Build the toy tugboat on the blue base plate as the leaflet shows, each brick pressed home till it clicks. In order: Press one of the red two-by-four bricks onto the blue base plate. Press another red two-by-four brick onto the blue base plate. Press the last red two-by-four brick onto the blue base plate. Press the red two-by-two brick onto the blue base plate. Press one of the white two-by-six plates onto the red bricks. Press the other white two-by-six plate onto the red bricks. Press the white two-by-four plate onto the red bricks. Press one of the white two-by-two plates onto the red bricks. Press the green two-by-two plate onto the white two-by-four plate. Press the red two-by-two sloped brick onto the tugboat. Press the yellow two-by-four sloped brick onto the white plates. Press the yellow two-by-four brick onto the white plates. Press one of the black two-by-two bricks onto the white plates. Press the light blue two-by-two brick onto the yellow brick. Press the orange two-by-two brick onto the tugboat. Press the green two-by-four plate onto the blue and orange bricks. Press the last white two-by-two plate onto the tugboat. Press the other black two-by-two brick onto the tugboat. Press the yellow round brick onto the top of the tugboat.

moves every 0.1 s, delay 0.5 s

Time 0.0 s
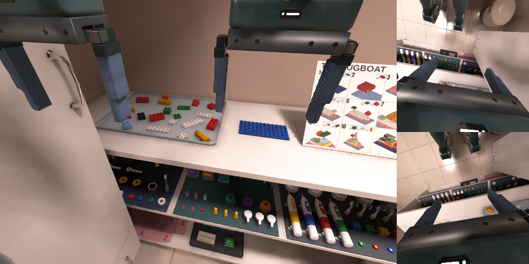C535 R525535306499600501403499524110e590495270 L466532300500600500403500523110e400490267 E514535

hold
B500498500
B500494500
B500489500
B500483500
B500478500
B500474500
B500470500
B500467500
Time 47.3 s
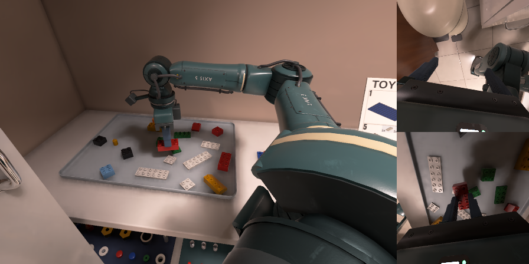C535 R478593361500600500485499599024e556544350 L437677191492599491552512584110e489602141 E450536

R553500498500504499500
R553500498500504500500e536507462 Le500499500
R553500497500504500500
R553500497500505500500
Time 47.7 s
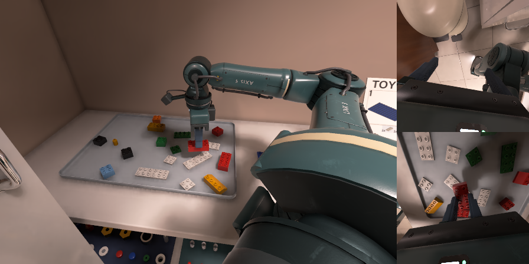C535 R505593360499600500493500600024e578546341 L437677191492599491552512584110e489602141 E450536

R553500497500505499500
R553500498500504499500e520506461
R553502498500504499500e516506463
R553504497500505500500
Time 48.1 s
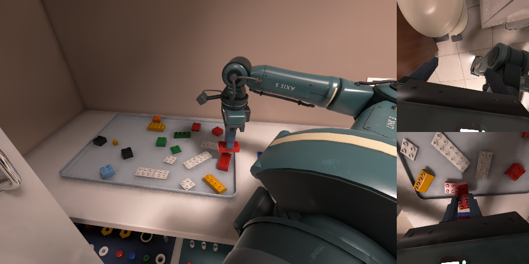C535 R528594359500600500500500600024e595548325 L437677191492599491552512584110e489602141 E450536

R553505497500505500500e512492463
R546507498500504500500e508488471
R537508499500503499500e505495478
R521506499
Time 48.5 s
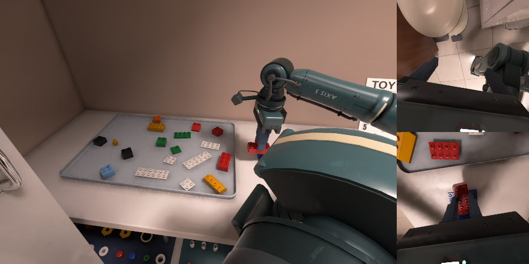C535 R548594358500600500506500600024e606550308 L437677191492599491552512584110e489603141 E450536

hold
R500500500
hold
R500500500
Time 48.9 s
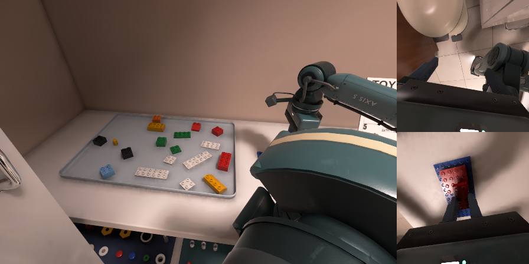C535 R573596357499600500513500599024e611548292 L437677191492599491552512584110e489602141 E450536

hold
R500501500
R500501500500501501500
R501504500
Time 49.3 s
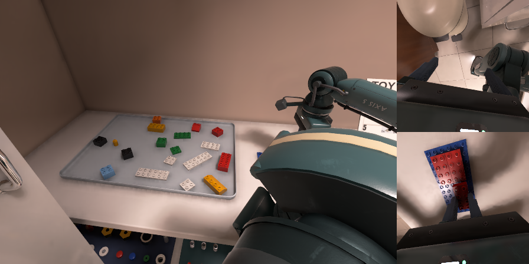C535 R579598357500600500514500599024e612549289 L437678191492599491552512584110e489603141 E450536

R501508500
R500510500
R499510500
R499508500
R499506500501500500500
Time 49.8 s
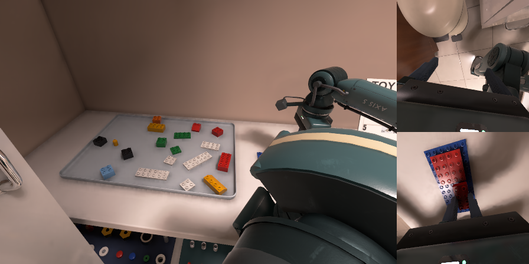C535 R579598357500600500515500599024e612549289 L437677191492599491552512584110e489603141 E450536

R500504499
R500502499
hold
R499500501
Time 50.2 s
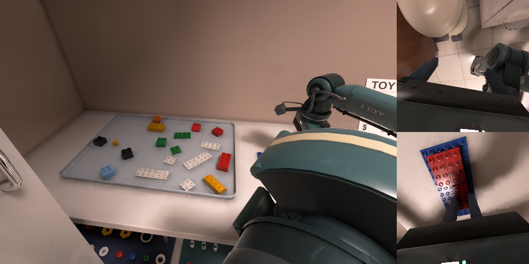C535 R579603357499600500515500599024e612549289 L437677191492599491552512584110e489603141 E450536

R499502502
R500505501
R501508499
R501510499
R501513499
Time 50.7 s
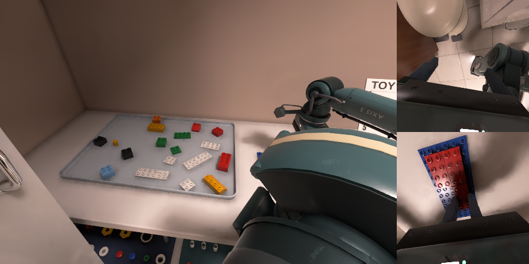C535 R579604357500600501515499599024e612550288 L437677191492599491552512584110e489603141 E450536

R502514499e500506499
R502515499
hold
hold
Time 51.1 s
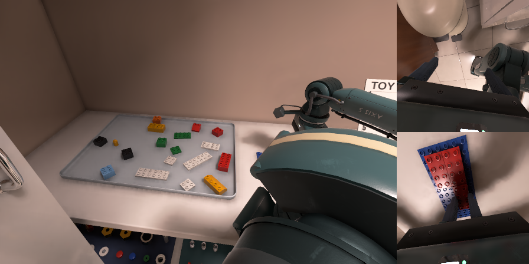C535 R579604357500600502515499599024e612549289 L437678192492599491552512584110e489603141 E450536

R501508499
R500502500498500500510
R500500500499500500506
hold
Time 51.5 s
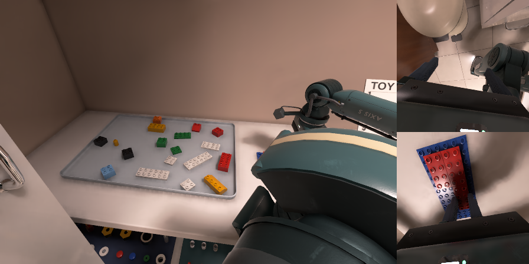C535 R579605358499600502515498599025e613550289 L437678192492599491552512584110e489603141 E450536

hold
R500499500
R500492500
R496484500500500500532
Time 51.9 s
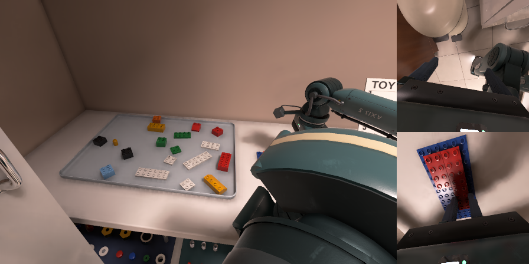C535 R579605357499600501515499599030e612550289 L437677191492599491552512584110e489603141 E450536

R479482499500501500500
R461486499499503500500e496499521
R450492499499503500500e492501531
R445496498500503500500e490500534
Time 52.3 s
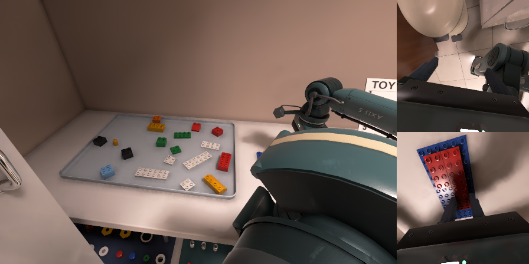C535 R579604357499600501515499599030e612550289 L437677191492599491552512584110e489603141 E450536

R444498498500504500500e487497538
R444500498500504500500e483498540
R444502498500504500500e478499543
R445504498500504500500e474498544
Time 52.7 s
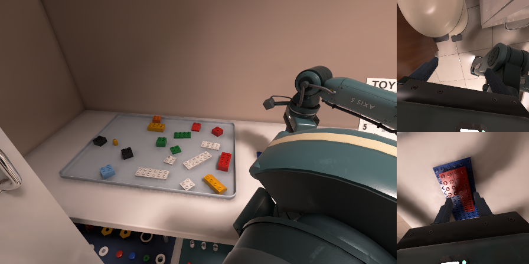C535 R567597357499600500518500598054e611548293 L437677191492599491552512584110e489602141 E450536

R450506498500503500500
R459507498500503500500
R477504499
R492502500
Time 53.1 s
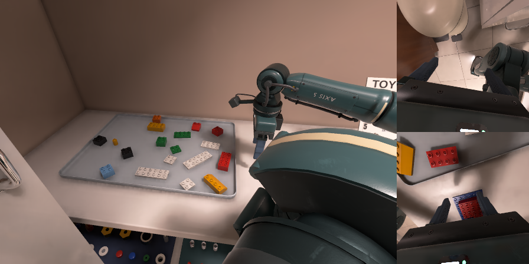C535 R543597355500600500523500597062e605548310 L437677191492599491552512584110e489603140 E450536

hold
hold
R501506500500501501500
R501511500500502500500
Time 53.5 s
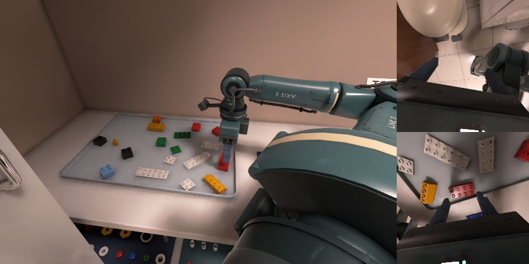C535 R523599354501600500527500596062e594547327 L437677191492599491552512584110e489602141 E450536

R501512500500502500500
R500511500
R501507500500501500500
R500504501
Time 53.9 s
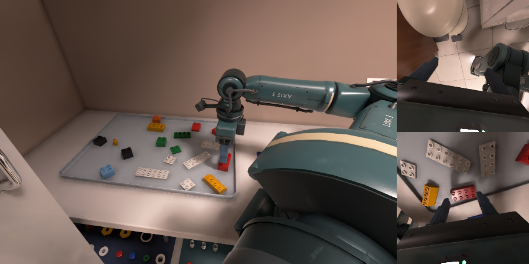C535 R522599354500600500528500596062e593547328 L437677191492599491552512584110e489602141 E450536

hold
hold
R500500499500500500483
hold
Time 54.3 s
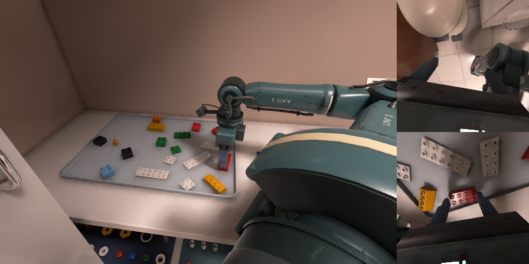C535 R523604354500600500530500595062e593546328 L437677191492599491552512584110e489602141 E450536

hold
hold
hold
hold
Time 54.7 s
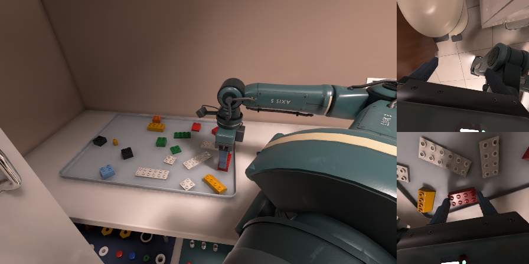C535 R523605355500600500530500595061e593546328 L437677191492599491552512584110e489602141 E450536

R500492500
R503484500500501500500
R514479499500510500500
R528477497500521500500
R538482496500528500500e522505468
R543489496500532500500e523507464
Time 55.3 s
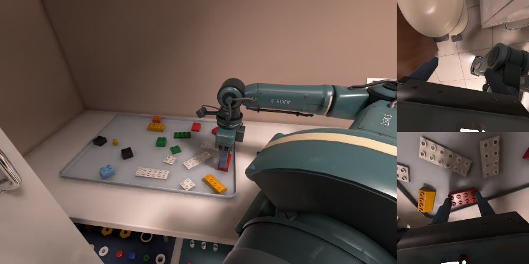C535 R523605355500600500530500595056e593546328 L437677191492599491552512584110e489602141 E450536

R546495495500534499500
R547498495500534499500
R546500495500533499500
R546501495500533500500e513503461
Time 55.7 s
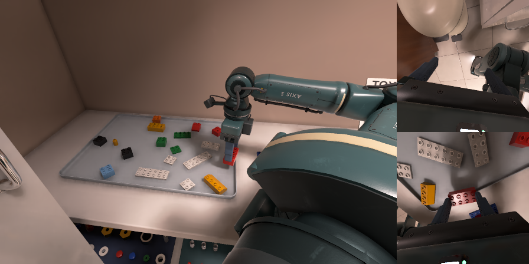C535 R529597354500600500545500589056e597546323 L437677191492599491552512584110e489602141 E450536

R546503495500534500500e510504463
R545505496500533499500e508503466
R541508496500530499500e505501471
R534509496500526499500e503501477
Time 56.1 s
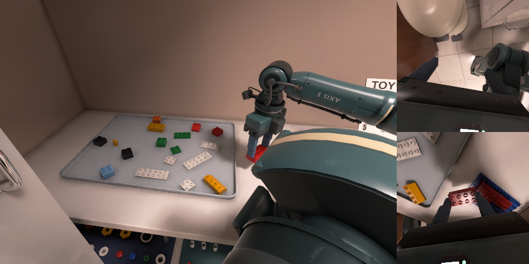C535 R548594352500600500582500557056e607549306 L437677191492599491552512584110e489603141 E450536

R520506497500516500500
hold
R500501501
R500500501
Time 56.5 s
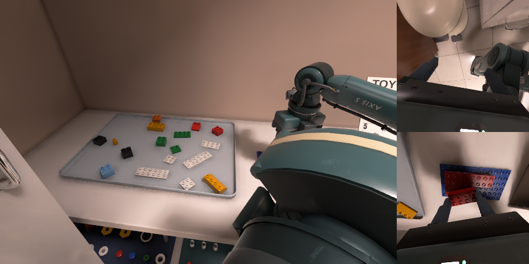C535 R568594350500600500599500510056e612549289 L437676191492599491552512584110e489602140 E450536

R500500500
R500501499
R499503499
R499506499
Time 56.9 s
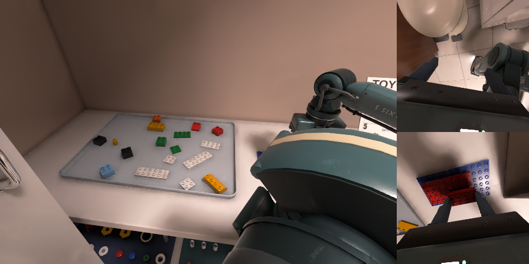C535 R578597349499600500599501485056e613549283 L437676191492599491552512584110e489602140 E450536

R500509500
R500510500
R499509501
R499507501
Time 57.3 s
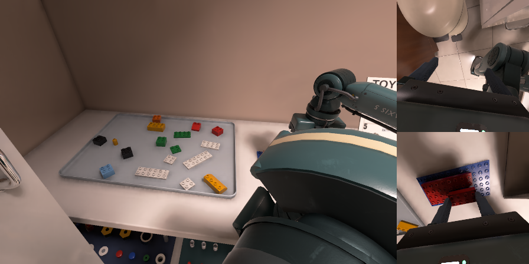C535 R578597349500600500599500485056e613549283 L437676191492599491552512584110e489602140 E450536

R500505501
R500503501
R500501501
R500502500
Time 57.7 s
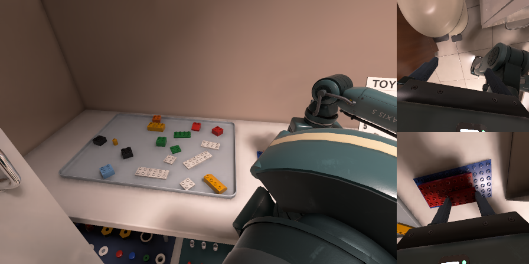C535 R578601349500600500599500485056e613550282 L437676191492599491552512584110e489602140 E450536

R499501499
hold
R500502500499500500500
hold
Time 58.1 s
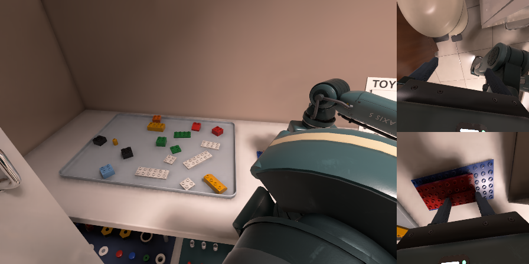C535 R578603349500600500599500485056e613550283 L437677191492599491552512584110e489602141 E450536

hold
R500500500
R500500500500500499510
R500499500500500499506
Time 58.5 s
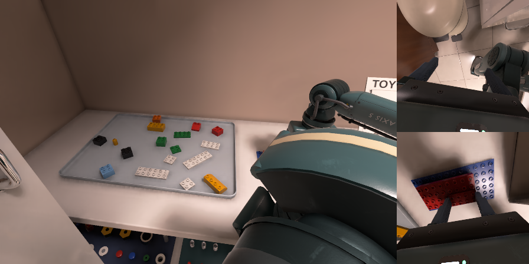C535 R577603349499600500599501485056e613550283 L437677191492599491552512584110e489602141 E450536

hold
hold
hold
R500497500
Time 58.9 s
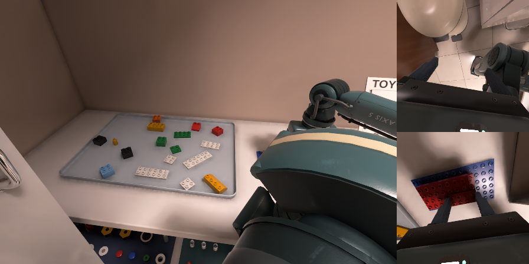C535 R577603349499600500599501485057e613550283 L437677191492599491552512584110e489602140 E450536

R500494500e500502500
R500494500
hold
hold
R500500499500500500460
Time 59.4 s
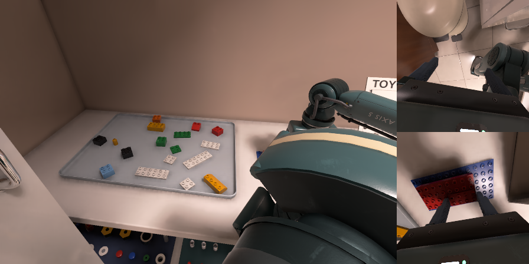C535 R577603349500600500599500485062e613549283 L437676191492599491552512584110e489602140 E450536

R500500499500500500460
R501500500500500500460
R501500500500500500460
R500500500
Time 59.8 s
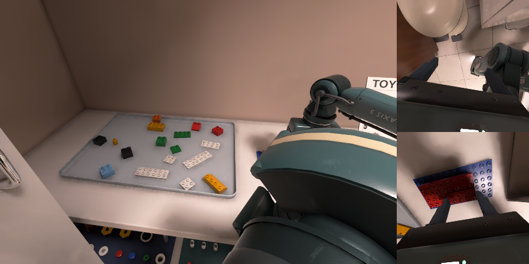C535 R577601349500600500599500485062e613550283 L437676191492599491552512584110e489602140 E450536

hold
hold
hold
R500501500
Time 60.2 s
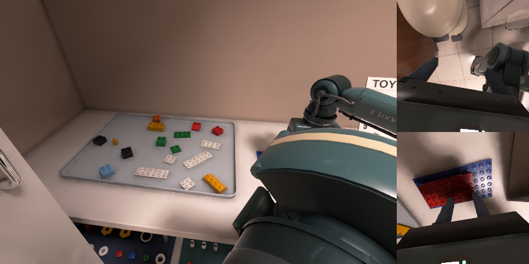C535 R578601349500600500599500485039e613550283 L437676191492599491552512584110e489602140 E450536

R500505500
R500508500
R500509500
R501511499
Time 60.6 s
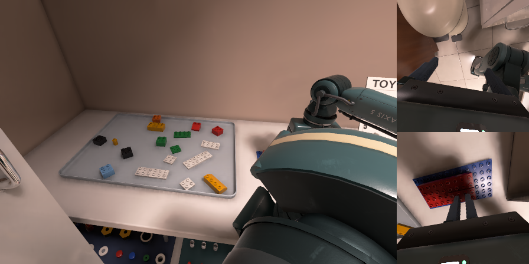C535 R577601349500600500599500485013e613550283 L437676191492599491552512584110e489602140 E450536

R501514499
R502516499
hold
hold
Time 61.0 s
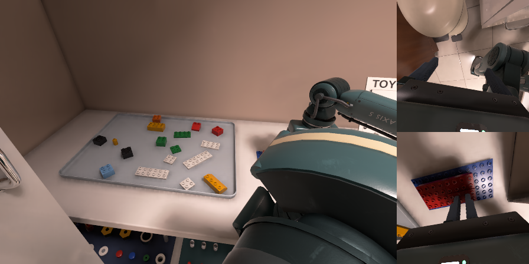C535 R577602349500600500599500485013e613550283 L437676191492599491552512584110e489602141 E450536

hold
R501508500e500503500
R500500500e499503503
R500491500
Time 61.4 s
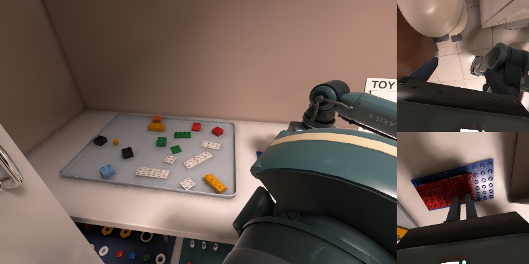C535 R578603350500600501599501485013e613550283 L437677192492599491552512584110e490602141 E450536

R497483502500499500517
R485484512500495500500
R472491524500489500500e494496538
R464496530499485500500e489498549
R461497532500483500500e486499549
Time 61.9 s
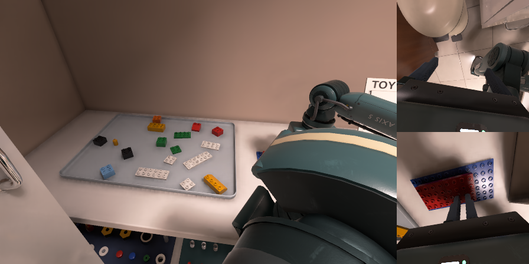C535 R578604349500600500599500485013e613551283 L437677191492599491552512584110e489603141 E450536

R460498532501482500500e483497547
R460500532500481500500e479496547
R461501532500482500500e475497545
R461500532500482500500e473498542
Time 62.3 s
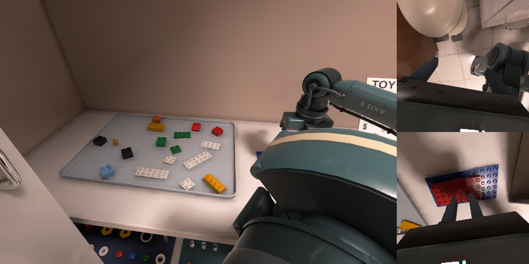C535 R571597354500600500600500493030e612549291 L437677191492599491552512584110e489602141 E450536

R461500532501482501500
R461502532501482501500
R461503533501482500500
R461503532500482500500
